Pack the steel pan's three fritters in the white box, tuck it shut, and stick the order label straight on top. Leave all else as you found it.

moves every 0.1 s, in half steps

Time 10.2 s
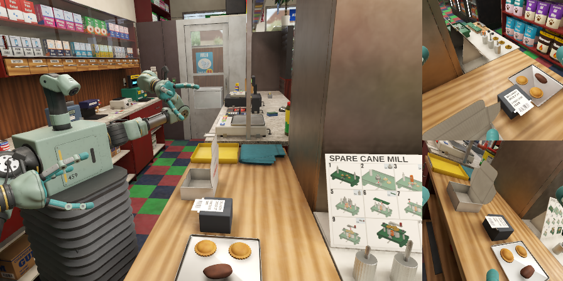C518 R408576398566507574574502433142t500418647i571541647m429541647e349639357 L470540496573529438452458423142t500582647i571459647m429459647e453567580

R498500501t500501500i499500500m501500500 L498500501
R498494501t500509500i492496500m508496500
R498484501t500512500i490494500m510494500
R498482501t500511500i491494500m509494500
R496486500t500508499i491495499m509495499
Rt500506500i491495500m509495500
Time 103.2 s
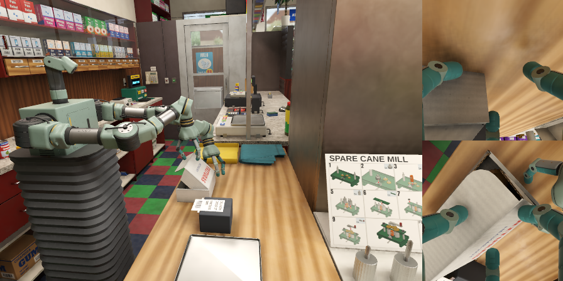C518 R474609518511599501599489510062t500461646i534520646m466520646e417570474 L501641532521589459576512564075t500546647i540477647m461477646e428574591

hold
hold
R494504502501498490500 L493500500
R489510505503498479500t500499500 L487500501
R483516506504498469500 L485498503
R478518507505500463500 L484498501
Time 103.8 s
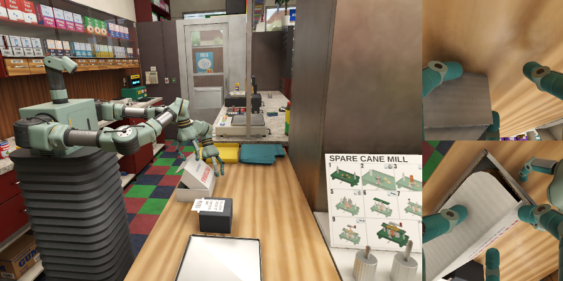C518 R474610519519598502598481511063t500460647i534520646m466520646e416574469 L500641532521589459576512564075t500546647i540477647m461477646e428573592

R478520507504500462500 L488498500
R479522509505498459500
R481524507505498459500
R483526506506498461500i500499500e478570466 Lm500499500
R491530504504498469500t500501500e479566478
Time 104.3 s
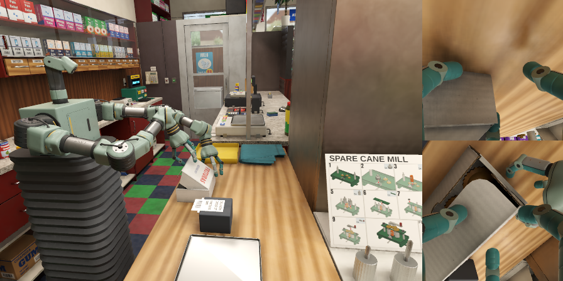C518 R471614520545589505588455510063t500460647i534520646m466520646e413586459 L499641532521589459576512564076t500546647i540477647m460478646e428573594

R499536503
R510540501501498497500
R516542499499498513500
R513538501498500523500
R506530501497498525500t500498500i503501501m497502500
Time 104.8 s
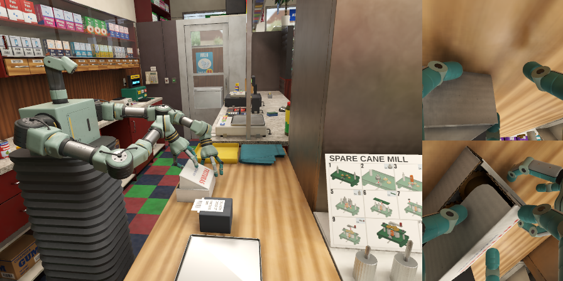C518 R473622520547588506588453511063t500460647i534520646m466520646e412592460 L499641532521589459575512565076t500546647i540477647m460477646e428573594

R493520500496492524500t500498500
R483512499497484521500t500497500i506502501m496502500
R477508498496478517500t500496499i507502500m496502500 Lm501499501
R474506500498476511500t500496499i507501500
R474508500498478504500t500495499i507502499m495503500
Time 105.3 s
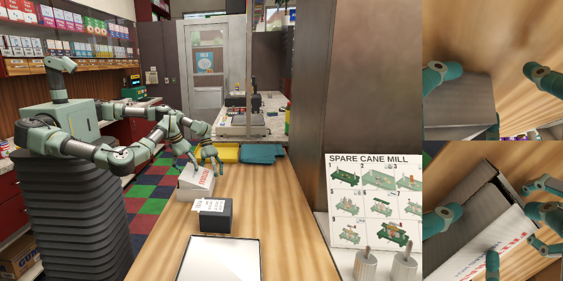C518 R470625521533594507592466521077t500454646i541524647m461523646e412591461 L499641532521589459576512564076t500546647i540477647m460477647e428573594

R472512501499480498500t500497500
R477520501501486494500i501501500
R481524500503492491500i498500500m499498500 Lm500500499
R486528500505498490500m500497500
R488528500505500490500m501496500
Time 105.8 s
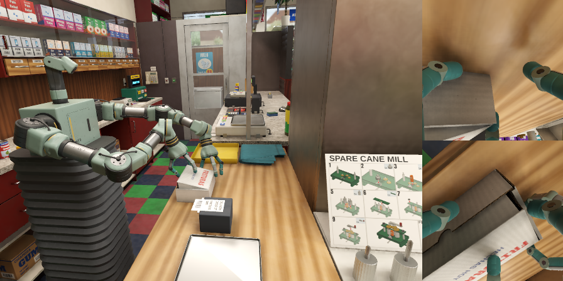C518 R466629521536593511588462529085t500451646i544525647m456528646e410596458 L499641532521589459576512564076t500546647i540477647m461477647e428573594

R490526499m502495500
R493522500
R494516502m503495500
R496512500
Rm503496500
